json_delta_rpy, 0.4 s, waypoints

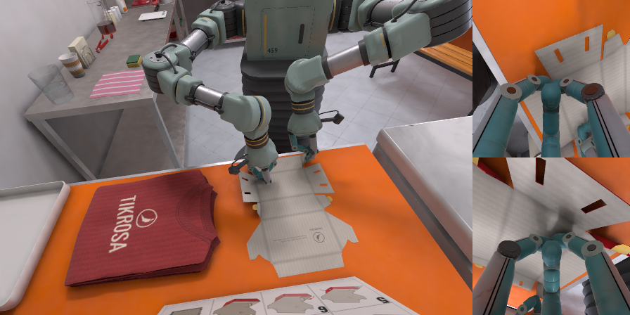R 526 -45 16, 3 18 -98, -97 -24 -7, 6, tips 0 -5 141, 8 5 146, 17 -9 108. L 456 73 37, 31 17 -94, 83 43 35, 6, tips 0 4 142, 8 -4 147, 17 10 108. Base. Camera 943 -43 571, -66 -14 -74, -12 99 -8

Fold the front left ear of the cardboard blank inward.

{"right": {"position": {"x": 0.3, "y": 0.1, "z": -9.3}, "rotation": {"roll": 0.4, "pitch": 0.5, "yaw": -0.2}, "grip": 0.09, "thumb": {"thumb_x": 0.0, "thumb_y": 0.4, "thumb_z": 0.4}, "index": {"index_x": 9.2, "index_y": 1.1, "index_z": 5.0}, "middle": {"middle_x": 0.2, "middle_y": 0.1, "middle_z": 0.0}}, "left": {"position": {"x": 0.8, "y": -15.1, "z": 2.3}, "rotation": {"roll": -2.1, "pitch": -1.9, "yaw": 0.5}, "thumb": {"thumb_x": 0.0, "thumb_y": 0.2, "thumb_z": -0.4}, "index": {"index_x": -0.8, "index_y": -1.4, "index_z": -0.5}, "middle": {"middle_x": 0.4, "middle_y": 0.0, "middle_z": -0.1}}, "base": {"forward": -0.1, "left": 0.0, "turn_left": 0.0}}
